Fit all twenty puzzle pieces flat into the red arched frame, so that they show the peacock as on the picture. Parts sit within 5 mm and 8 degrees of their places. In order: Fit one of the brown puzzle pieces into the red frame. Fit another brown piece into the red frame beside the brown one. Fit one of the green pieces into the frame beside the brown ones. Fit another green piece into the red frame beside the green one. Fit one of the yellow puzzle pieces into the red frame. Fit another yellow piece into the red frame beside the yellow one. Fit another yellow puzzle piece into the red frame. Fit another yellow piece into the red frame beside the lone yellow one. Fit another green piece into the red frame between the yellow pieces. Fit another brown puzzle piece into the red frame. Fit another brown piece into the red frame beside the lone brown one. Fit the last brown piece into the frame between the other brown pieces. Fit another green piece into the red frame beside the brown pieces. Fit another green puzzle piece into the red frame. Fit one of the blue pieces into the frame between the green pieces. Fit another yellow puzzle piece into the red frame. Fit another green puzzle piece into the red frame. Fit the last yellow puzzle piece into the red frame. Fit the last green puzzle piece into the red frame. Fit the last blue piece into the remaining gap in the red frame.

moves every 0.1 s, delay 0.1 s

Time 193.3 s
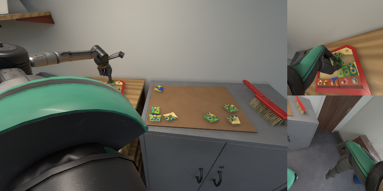C537 R603539200499600500586501552096t515488623i521606624m504606625r487607622l472604602e566534115 L439592418500600499527499404002t515466624i516444626m506456567r490458559l478460554e416523316 E560535

L445500493500510500500e485505477
L446500491500510500500
L448503490500510500500
L452506490500510500500
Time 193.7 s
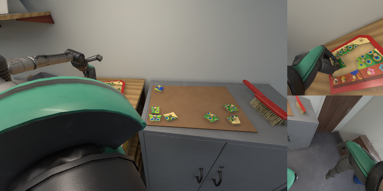C537 R603539200499600500586501552096t515488623i521606624m504606625r487607622l472604602e566534116 L415592415500600499513499401002t515466624i516444626m506456567r490458559l478460554e410527307 E560535

L469511493500506500500
L487515497500503500500
L498513500
L500509500t501494499i501506499
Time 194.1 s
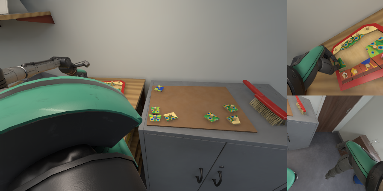C537 R603539200499600500586501552096t515488623i521606624m504606625r487607622l472604602e566534115 L407598413501600500506499400002t515466624i516444626m506456567r490458559l478460554e409531306 E560535

L500505500m500500501
L500502500i501506498r500501501l501500501
L500501500
hold
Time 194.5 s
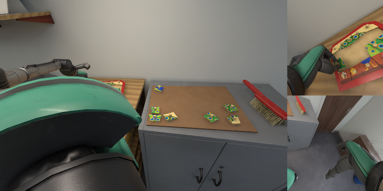C537 R603539200499600500586501552096t515488623i521606624m504606625r487607622l472604602e566534116 L407599413500600499506499400002t515466625i516444626m506456567r490459560l479460555e409532306 E560535

hold
hold
L501503500501500500500
L501507499502501499500
L501509499
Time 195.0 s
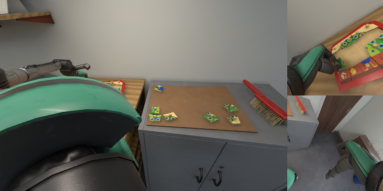C537 R603539200499600500586501552096t515488623i521606624m504606625r487607622l472604602e566534116 L407600413501600501506500400002t515466625i516444626m506456568r490459560l479460555e409533306 E560535

L500508500
L500507500
L500506499
L499504498
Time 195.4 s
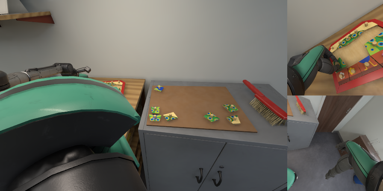C537 R603539200499600500586501552096t515488623i521606624m504606625r487607622l472604602e566534115 L407604413501600501505501400002t515466625i516444626m506456568r490459560l479460555e409534306 E560535

L498503498
L498502498
L499502499
hold
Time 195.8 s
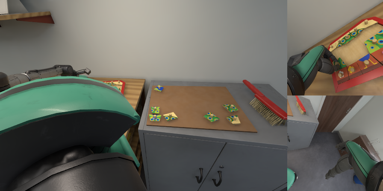C537 R603539200499600500586501552096t515488623i521606624m504606625r487607622l472604602e566534116 L406605412501600501505501400002t515466625i516444626m506456568r490459560l479460555e409534305 E560535

L500502500
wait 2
L500501500t501497499i501503499
L500500500t500501500i500501500
L500499500i500499500
Lt500502500i500498500
L500496500t500502500i500498500
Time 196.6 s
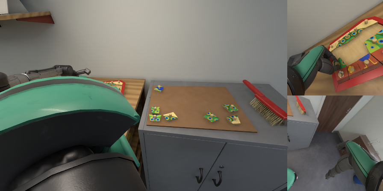C537 R603539200499600500586501552096t515488623i521606624m504606625r487607622l472604602e566534115 L406605412501600501505501400004t515468625i516442626m506456568r490459560l479460555e408534305 E560535

L501490500t500503500i499497500
L504476500t500507500i499491500m500500502r500500502l500500502
L509466499i499491499m500501504
L525472497499499501500t500503499r500500502
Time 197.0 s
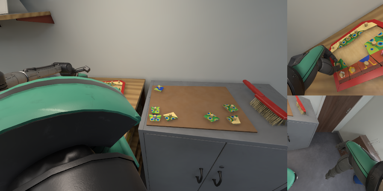C537 R603539200499600500586501552096t515488623i521606624m504606625r487607622l472604602e566534115 L408598412501600501505501400012t515473625i515436626m506456569r490459561l479460556e408530304 E560535

L542484494499498501500m500501503r500500502l500500502
L552493492499498501500m500500502r500500502e503483500
L553498491500498500500m500500502r500500502
L553500489500498500500r500500502l500501501
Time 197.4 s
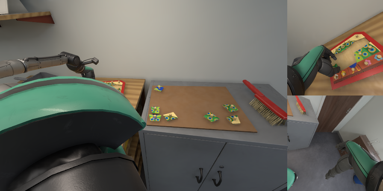C537 R603539200499600500586501552096t515488623i521606624m504606625r487607622l472604602e566534116 L426592409500600500508500400015t515474624i515432625m506457573r490459564l478460558e409522304 E560535

L552500487499498500500m500500501
L551500485499498499500r500501501
L551500483500498499500l501500501
L550500482500497500500e504502509
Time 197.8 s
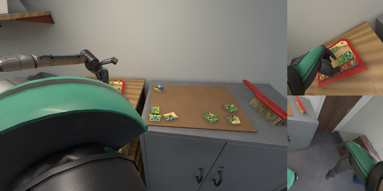C537 R603539200499600500586501552096t515488623i521606624m504606625r487607622l472604602e566534116 L448592403500600500511500401015t515474624i515432625m506457574r490460566l478461559e411519306 E560535

L549500480
L549500478500498499500
L548500476500498500500
L547500475499498500500
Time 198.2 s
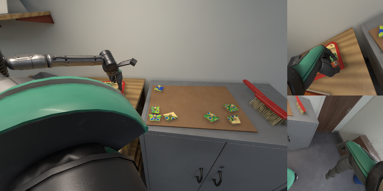C537 R602539200499600500586501552096t515488623i521606624m504606625r487607622l472604602e566533116 L470592394500600501515501401015t515474624i515432625m506457574r490460566l479461560e414520312 E560535

L546500473499498500500
L545500471500498500500
L544500470500498500500e515512523
L543501468499498500500e517515525
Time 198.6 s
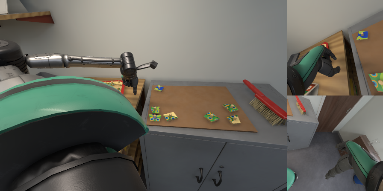C537 R602539200499600500586501552096t515488623i521606624m504606625r487607622l472604602e566534116 L490592381500600501518501402015t515474624i515432625m506457574r490460566l479461560e420523321 E560535

L542501468499498500500
L538505469500498500500
L532511472
L520515483
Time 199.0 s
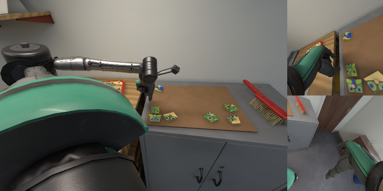C537 R602539200499600500586501552096t515488623i521606624m504606625r487607622l472604602e566534116 L507593368500600501521501402015t515474624i515432625m506457574r490460566l479461560e430530332 E560535

L507516494
L500513499
L499509500
L499505500
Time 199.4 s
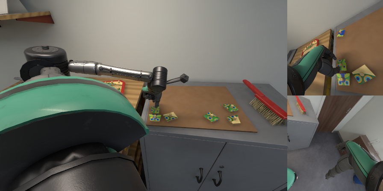C537 R602539200499600500586501552096t515488623i521606624m504606625r487607622l472604602e566534116 L511600365500600501521501402015t515474624i515432625m506457574r490460566l479461560e432531334 E560535

L500503500
hold
hold
L500500500
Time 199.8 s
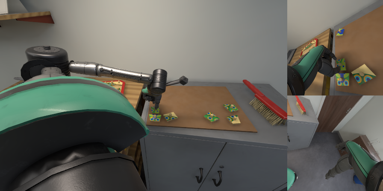C537 R603539200499600500586501552096t515488623i521606624m504606625r487607622l472604602e566534116 L511601365500600500521500402015t515474624i515432625m506457574r490460566l479461560e432531335 E560535

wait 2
L500507500t500497500i500505500
L500513500
L500514500500499500500t500497500i500505500
L500511500t500497500i500505500
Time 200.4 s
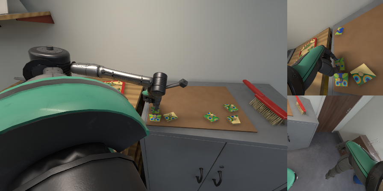C537 R602539200499600500586501552096t515488623i521606624m504606625r487607622l472604602e566534116 L511605365500600500522500402010t515471624i515436625m506457574r490460566l479461560e434532335 E560535

L500506500i501505500
Lt500497501i501505500
Lt500497501i501506500
Lt500496500i501506500
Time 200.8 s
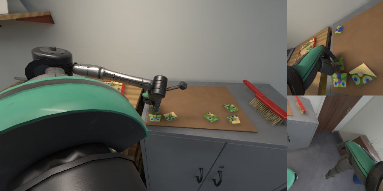C537 R603539200499600500586501552096t515488623i521606624m504606625r487607622l472604602e566534116 L511607365500600501522501402004t515468625i516441626m506457574r490460566l479461560e434532336 E560535

Lt500494500i501506500
Lt500494499i500501499
Lt500496499i500506498
Lt500494498i501509497m500500497r500500497l500500498
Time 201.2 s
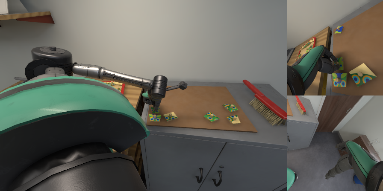C537 R603539200499600500586501552096t515488623i521606624m504606625r487607622l472604602e566534116 L511607365500600501522501402002t515466625i516442626m506457574r490460566l479461560e434532336 E560535

L500500500
L500493500t501493498m500500497r500500497l500500497
L500483500m500500497r500500497
L497471501m500500497r500500497l501500498
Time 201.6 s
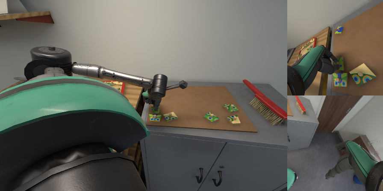C537 R602539200499600500586501552096t515488623i521606624m504606625r487607622l472604602e566533115 L511603365500600500522500402001t515466625i516444626m506457570r490460562l479460557e433531335 E560535

L490466504m500500497l501499498
L476473512499499500500
L462486519499497500500m500499498r500499499l500499498e472487473
L455494523499496500500e472488470
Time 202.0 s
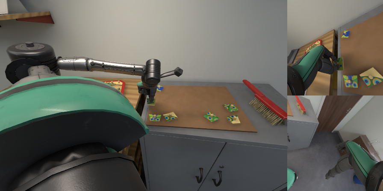C537 R602539200499600500586501552096t515488623i521606624m504606625r487607622l472604602e566534116 L501592370500600500524500403001t515466625i516444626m506456567r490460560l479459554e424526327 E560535

L453498524500497500500e475486469
L453499524500497500500r500499499e479487471
L453500524500496500500e483490474
L453500524500496500500e487492477
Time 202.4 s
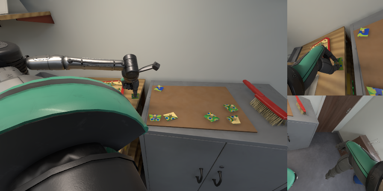C537 R603539200499600500586501552096t515488623i521606624m504606625r487607622l472604602e566534116 L481592380500600499529499404002t515466625i516444626m506456566r490459559l479459553e415521314 E560535

L453500524500497500500e489494479
L453499524501497500500
L453499524501497500500
L453499524500496501500
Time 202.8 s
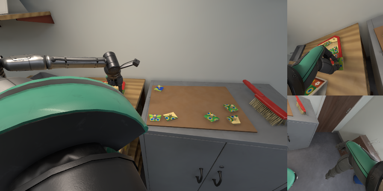C537 R603539200499600500586501552096t515488623i521606624m504606625r487607622l472604602e566534116 L460592391500600499533499406002t515466625i516444626m506456566r490459559l479459553e411519306 E560535

L454499524500496501500
L454500523501497500500
L453500523501497500500e498505498
L453499524500496500500
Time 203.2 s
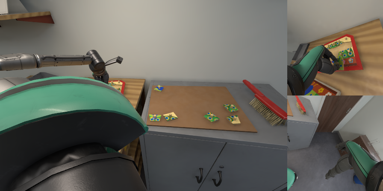C537 R603539200499600500586501552096t515488623i521606624m504606625r487607622l472604602e566534116 L439592401500600499538499408002t515466625i516444626m506456566r490459559l479459553e410519305 E560535

L454500524500496500500
L455503523501497500500
L460507521501497500500
L475511513
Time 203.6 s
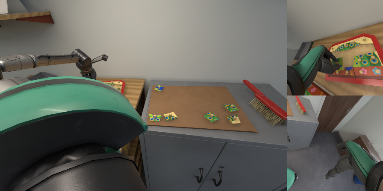C537 R602539200499600500586501552096t515488623i521606624m504606625r487607622l472604602e566534116 L420594411501600499543499410002t515466625i516444626m506456566r490459559l479459553e411522308 E560535

L490514505
L499512501
L501508500
L501505499
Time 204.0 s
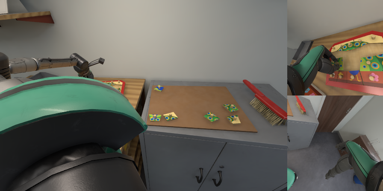C537 R602539200499600500586501552096t515488623i521606624m504606625r487607622l472604602e566534116 L417599412501600499543499410002t515466625i516444626m506456566r490459559l479459553e412523310 E560535

L501503500
hold
L500501500
hold
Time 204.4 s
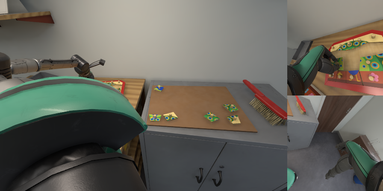C537 R602539200499600500586501552096t515488623i521606624m504606625r487607622l472604602e566534116 L417600412500600500543499410002t515466625i516444626m506456566r490459559l479459553e412524310 E560535

hold
hold
L500503500501499501500
L500506501
L500508501
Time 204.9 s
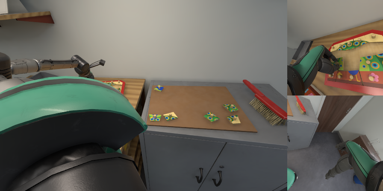C537 R602539200499600500586501552096t515488623i521606624m504606625r487607622l472604602e566534116 L417601412500600500544501410002t515466625i516444626m506456566r490459559l479459553e412524311 E560535

L500507500
L500506499
L499506499
L499504498
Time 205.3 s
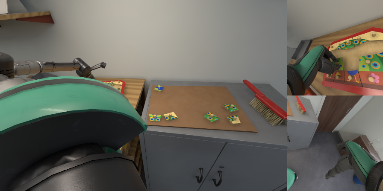C537 R602539200499600500586501552096t515488623i521606624m504606625r487607622l472604602e566534116 L417604412500600500544501410002t515466625i516444626m506456566r490459559l479459553e413524311 E560535

L498503498
L499502498
L499502499
hold
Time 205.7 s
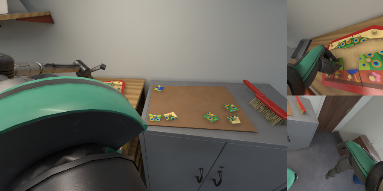C537 R602539200499600500586501552096t515488623i521606624m504606625r487607622l472604602e566534116 L417605412500600501544501410002t515466625i516444626m506456566r490459559l479459553e412524311 E560535

L500502500
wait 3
L500500500t500496499i500504499
L500499500t500499500i500499500
Lt500501500
L500498500t500502500i500499500
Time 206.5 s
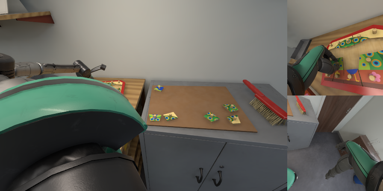C537 R602539200499600500586501552096t515488623i521606624m504606625r487607622l472604602e566534116 L417605412500600501544501410003t515467625i516443626m506456566r490459559l479459553e413524311 E560535

L500495500t500502500i500498500
L501490500t500503500i499497500
L503477500t500507499i499491499m500500502r500500502l500500502
L508466500500499500500i499491499m500499503r500500503l500502503e497494492
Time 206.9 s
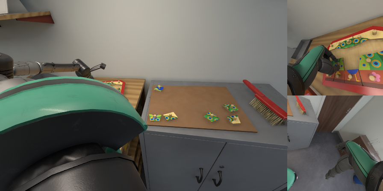C537 R602539200499600500586501552096t515488623i521606624m504606625r487607622l472604602e566534115 L417602412500600500544501410007t515470625i515440626m507456566r490459559l479459553e412523310 E560535

L525471500500497499500t500503500m500499504r500500504l500502503
L542483501500495499500m500500502l500501504
L552493502499495500500m500500502l500500502
L554499502499495500500m500500502r499500502l501500502
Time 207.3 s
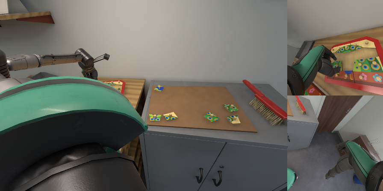C537 R603539200499600500586501552096t515488623i521606624m504606625r487607622l472604602e567534116 L430592412500600501549501413016t515474625i515432625m507455570r490459563l478461558e414521313 E560535

L554501501500494500500
L553500501500494500500
L554500501500494500500m500501501r500501501
L554500501500494500500
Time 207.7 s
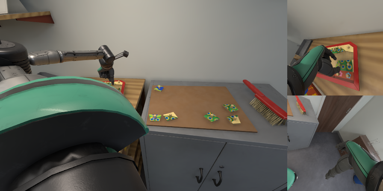C537 R602539200499600500586501552096t515488623i521606624m504606625r487607622l472604602e566534116 L454592413500600500556500417016t515474625i515432625m507455572r490459565l479461559e421524323 E560535

L554500501500495500500m500501501
L553500501500495500500m499500501r500500501
L553500501500494500500m499500501
L554500501500494500500m500500501
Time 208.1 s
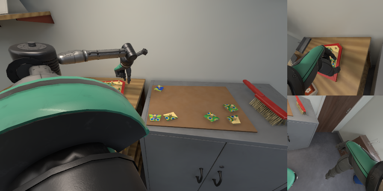C537 R602539200499600500586501552096t515488623i521606624m504606625r487607622l472604602e566534116 L477592413500600501563500422016t515474625i515432625m506456573r490460566l479461559e433531335 E560535

L554500501500495500500
L554500501500495500500
L554500501500494500500
L553502501500494500500e549517515
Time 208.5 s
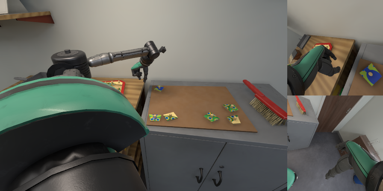C537 R602539200499600500586501552096t515488623i521606624m504606625r487607622l472604602e566534116 L501592413500600500570500428015t515474625i515432625m507456574r490460566l479461559e452540345 E560535

L550506501500495500500
L543510501500496500500
L525516500
L508516500501499500500
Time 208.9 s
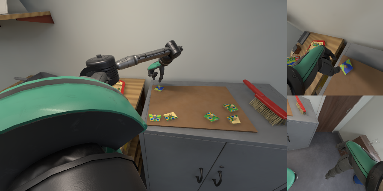C537 R602539200499600500586501552096t515488623i521606624m504606625r487607622l472604602e566534116 L521595414500600499575500433015t515474625i515432625m507456574r490460566l479461559e469546348 E560535

L499513500
L499509500
L499505500
L500503500
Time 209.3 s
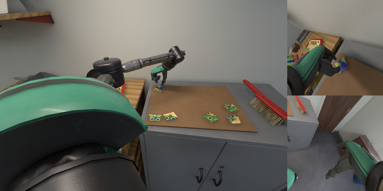C537 R603538200499600500586501552096t515488623i521606624m504606625r487607622l472604602e567534116 L521600414500600500575500434015t515474625i515432625m507456574r490460566l479461559e470547348 E560535

hold
hold
L500500499
hold
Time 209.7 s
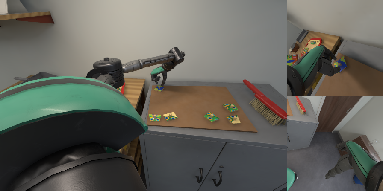C537 R602539200499600500586501552096t515488623i521606624m504606625r487607622l472604602e566534116 L521601414500600500575500434015t515474625i515432625m507456574r490460566l479461559e469547348 E560535

hold
hold
L499507500t500494500i500505500
L499513500
L500514500t500494500i500505500
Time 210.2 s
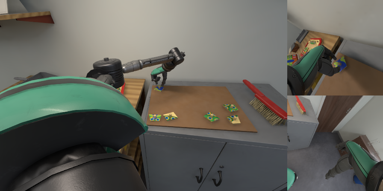C537 R602539200499600500586501552096t515488623i521606624m504606625r487607622l472604602e566534116 L521603414500600500575500434011t515471625i515434625m507456574r490460566l479461559e469548348 E560535

L500511500t500494500i500505500
Lt500495500i500505500
L500501500t500494500i500505500
L499501500t501494500i501506500
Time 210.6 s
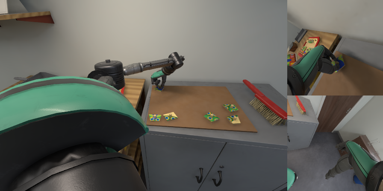C537 R602539200499600500586501552096t515488623i521606624m504606625r487607622l472604602e566534116 L521607414500600500575500434002t515465625i515440626m507456574r490460566l479461559e470549348 E560535

Lt500497499i500502499
Lt501493497i501507497m500500499r500500498l500500499
Lm500500497r500500497l500500497
Lt500492497i501507498
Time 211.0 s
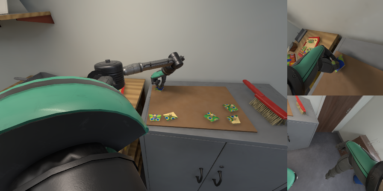C537 R602539200499600500586501552096t515488623i521606624m504606625r487607622l472604602e566534116 L521607414500600500575500434000t515464625i516441625m507456573r490460564l479461558e470549347 E560535

Lt500492498m500500497r500500497l501500497
L500499500m500500497r500500497l501499498
L500492500
L499483500m500500497r500499498l500499499
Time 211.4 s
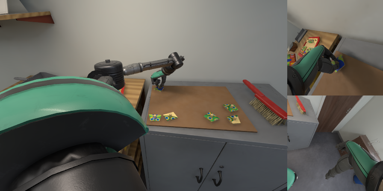C537 R602539200499600500586501552096t515488623i521606624m504606625r487607622l472604602e566534116 L521606413500600500575500434000t515463625i516441626m507456569r490460561l479460555e470548347 E560535

L496471500500501500500
L491465499500503500500
L475472500500507500500
L458485500499512500500
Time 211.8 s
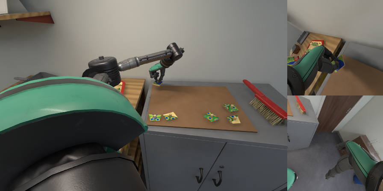C537 R602539200499600500586501552096t515488623i521606624m504606625r487607622l472604602e566534116 L516593414500600501571500430000t515463625i516441626m507456567r490459560l479460554e462544347 E560535

L449494500499515500500
L447497500500515500500
L448499499500515500500
L448499499500515500500e454478473
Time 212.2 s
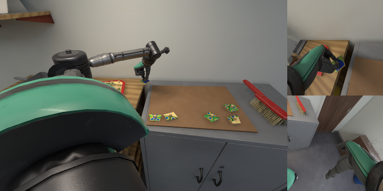C537 R603538200499600500586501552096t515488623i521606624m504606625r487607622l472604602e567534115 L494592413500600500554500416000t515463625i516441626m507456567r490459560l479460554e439534339 E560535

L448499499499515500500e460479471
L448500499499515500500e464480469
L447500500500515500500
L448499500500515499500
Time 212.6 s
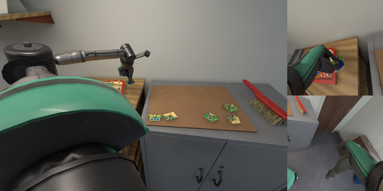C537 R603539200499600500586501552096t515488623i521606624m504606625r487607622l472604602e566534116 L471592413500600500533500406000t515463625i516441626m507456567r490459560l479460554e423526326 E560535

L447500500500515500500
L447499500500515500500
L448499500500515500500
L448500499500515500500e485503478
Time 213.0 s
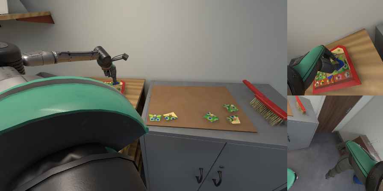C537 R603539200499600500586501552096t515488623i521606624m504606625r487607622l472604602e566534116 L448592413500600500510500401000t515463625i516441626m507456567r490459560l479460554e415521314 E560535

L449503499500515500500
L455507500500513500500
L472512500500508500500
L489515500
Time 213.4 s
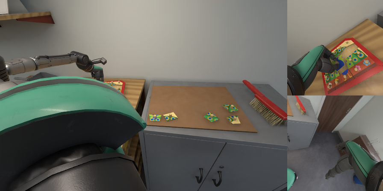C537 R603539200499600500586501552096t515488623i521606624m504606625r487607622l472604602e567534116 L430595413501600500493500400000t514463625i516441626m507456567r490459560l479460554e411526308 E560535

L498513500500501501500
L501508500
L501504500
L500502500t502493498m500500499r500499499l500500499
